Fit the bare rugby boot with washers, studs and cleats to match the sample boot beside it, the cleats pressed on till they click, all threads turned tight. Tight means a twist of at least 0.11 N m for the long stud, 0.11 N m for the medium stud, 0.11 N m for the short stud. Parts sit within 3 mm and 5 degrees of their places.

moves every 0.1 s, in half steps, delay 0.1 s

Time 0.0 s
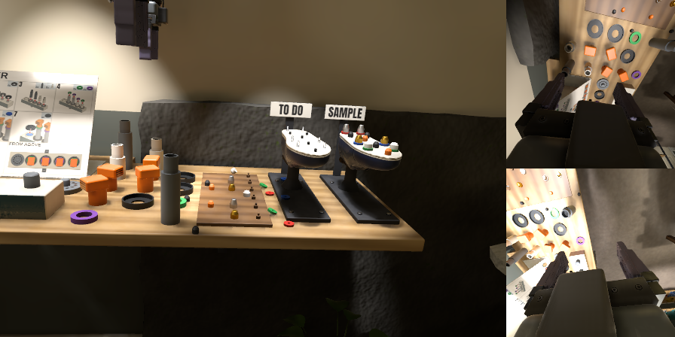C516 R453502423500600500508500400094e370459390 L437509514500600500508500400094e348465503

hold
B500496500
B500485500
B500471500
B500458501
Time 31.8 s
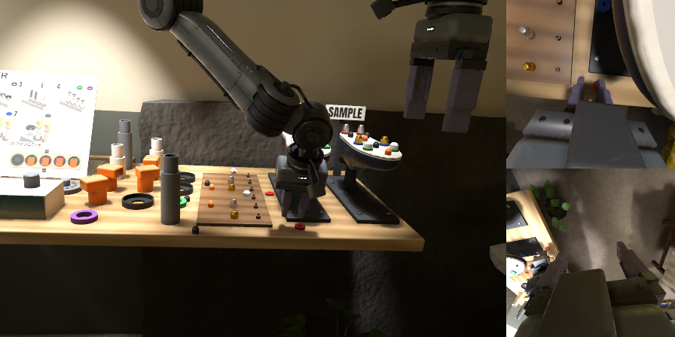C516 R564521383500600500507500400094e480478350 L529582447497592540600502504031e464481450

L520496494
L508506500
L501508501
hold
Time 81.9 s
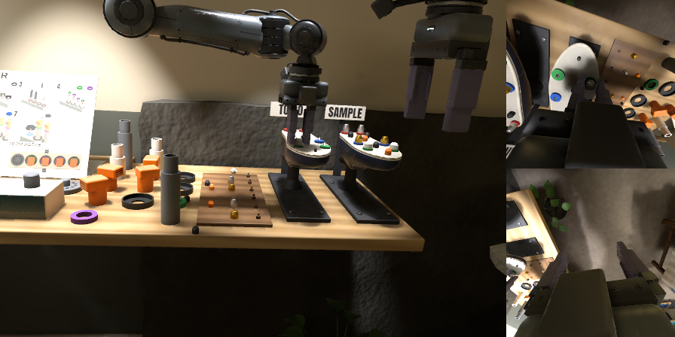C516 R564521383500600500507500400094e480478350 L531548465500600500403500474024e442486460

L499500501501396501500
L500500500501396501500
L500500500500396500500
L500500500500394500500
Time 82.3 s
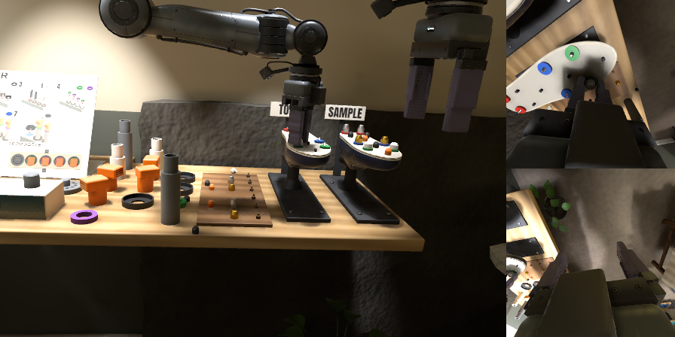C516 R564521383500600500507500400094e480478350 L531547465499600500452500412024e441486460

L500500500500396500500
L501500499501396499500
L501500499500396500500
L500500500500396500500
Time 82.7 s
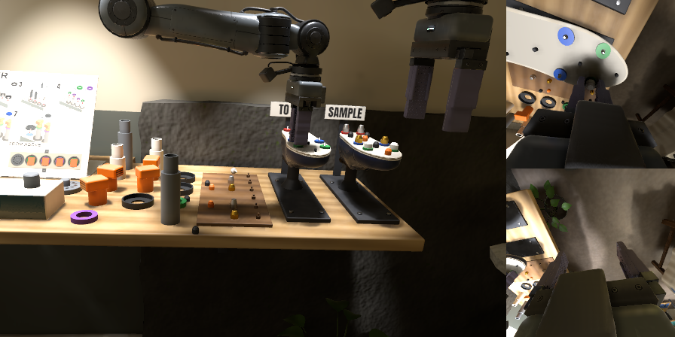C516 R564521383500600500507500400094e480478350 L531548465500600500531500405024e441486460

L500500500500396500500
L499500501500396500500
L500500500500396500500
L501500499501396501500
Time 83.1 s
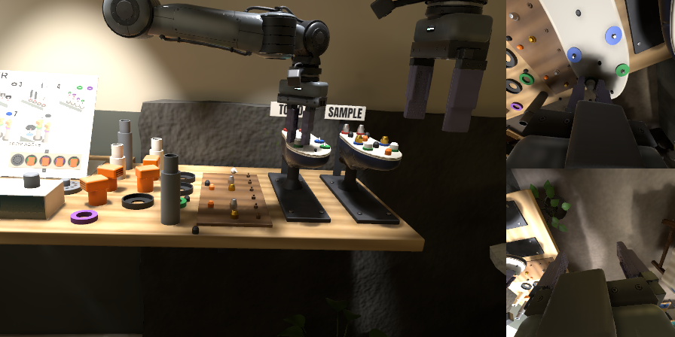C516 R564521383500600500507500400094e480478350 L531548465500600500590500457024e444486460

L500500500500394503500
L500500500500396500500
L500500500500396500500
L500500500500396500500e520498494
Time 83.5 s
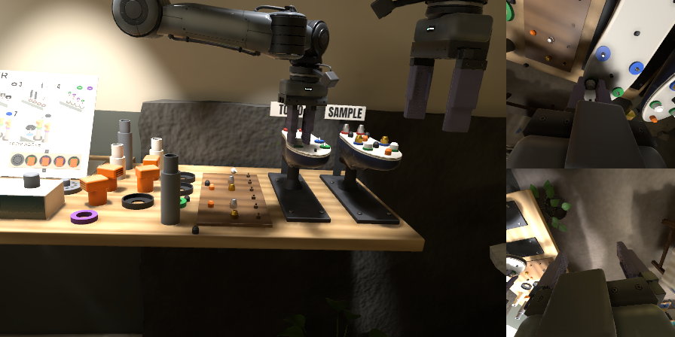C516 R564521383500600500507500400094e480478350 L531547465500600500593500536024e449486459

L501498501500396500500e508500500
L499500501501396501500e500500503
L500500500501398501500e500500500
L500500500500406500500e499500499
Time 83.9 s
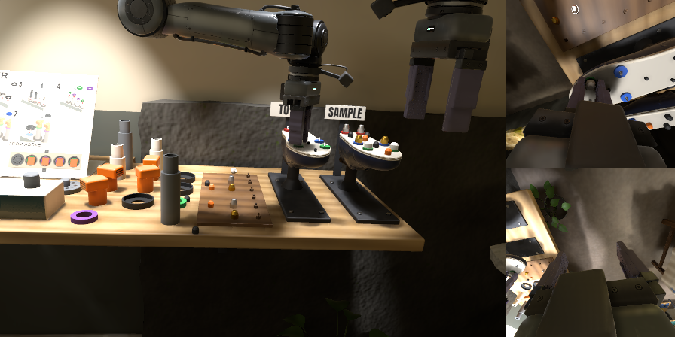C516 R564521383500600500507500400094e480478350 L531547465500600500538500592024e451485458

L500500500500422500500e497502500
L500500500500454500500
L500500500
hold
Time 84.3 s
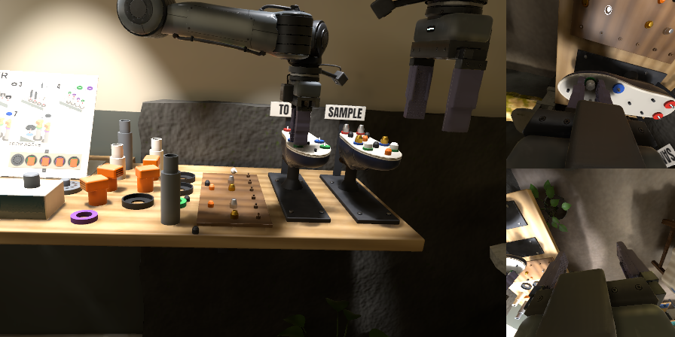C516 R564521383500600500507500400094e480478350 L531547465500600500483500599024e451485458

L500500500500500500485
hold
hold
hold
hold
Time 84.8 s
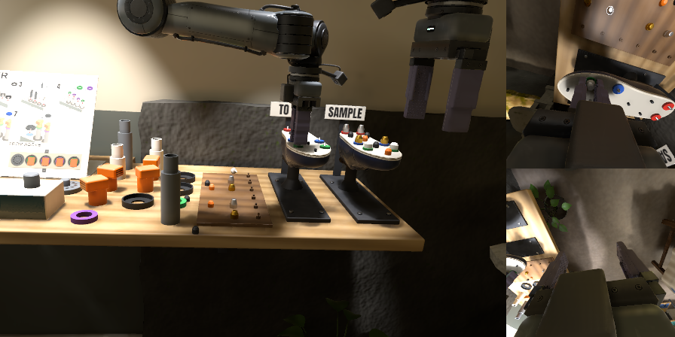C516 R564521383500600500507500400094e480478350 L531547465500600500482500598017e451485458

hold
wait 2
L500500500500534500500
L500500500500570500500
L500500500500590500500
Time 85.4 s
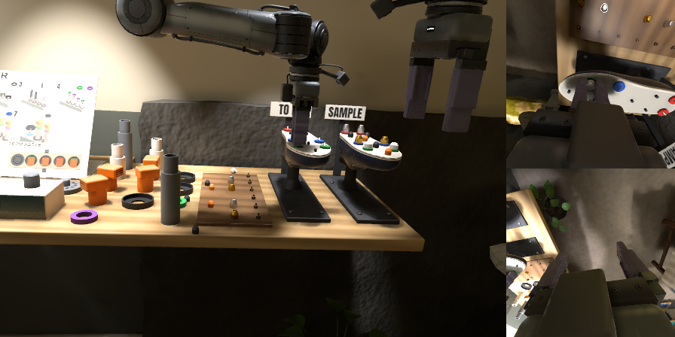C516 R564521383500600500507500400094e480478350 L531547465500600500500500600016e450485458

L500500500500600500500
L500500500500604500500
L500500500500606500500
L499500499500604500500
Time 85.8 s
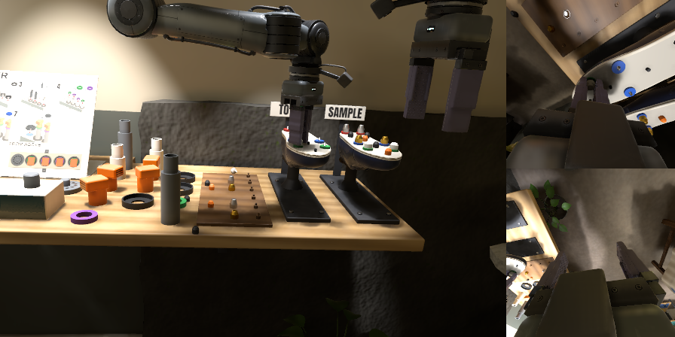C516 R564521383500600500507500400094e480478350 L531547465500600499570500572016e445486460

L499500499500604500500
L499500499500604500500
L499500499500604500500
L499500499500604500500
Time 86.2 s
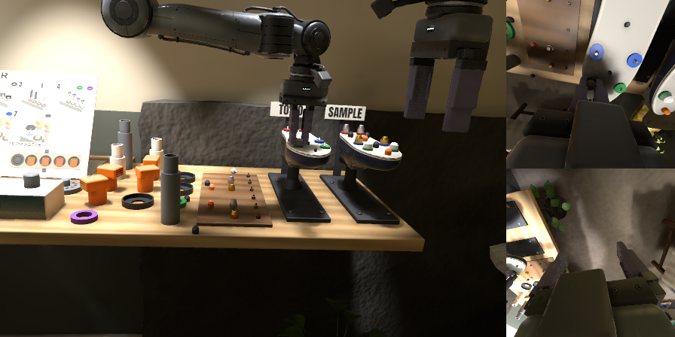C516 R564521383500600500507500400094e480478350 L531547465500600500600500499016e442486460

L499500499500604500500
L499500499500604500500
L499500499500604500500
L499500499500604500500
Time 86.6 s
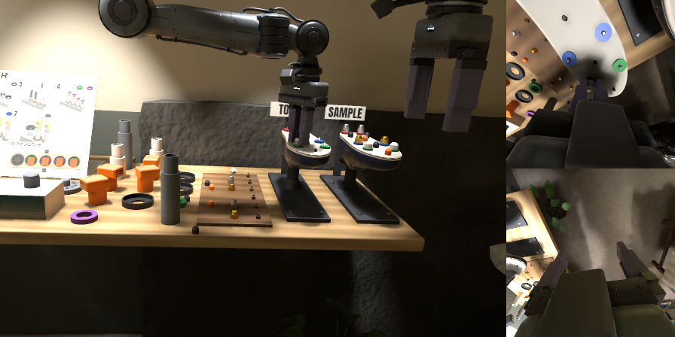C516 R564521383500600500507500400094e480478350 L531548465500600500568500427016e441486460

L499502499500606500500
L499502499500606500500
L499502499500604500500
L499502499501604501500
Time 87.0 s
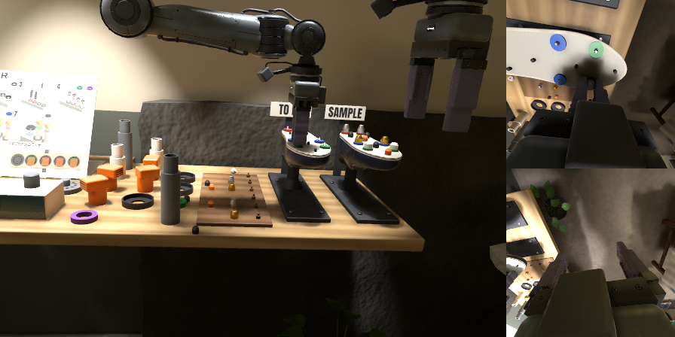C516 R564521383500600500507500400094e480478350 L531548465500600500493500400016e441486460

L499502499501606501500
L500502500500604500500
L500502500500604500500
L500502500500604500500e527498510
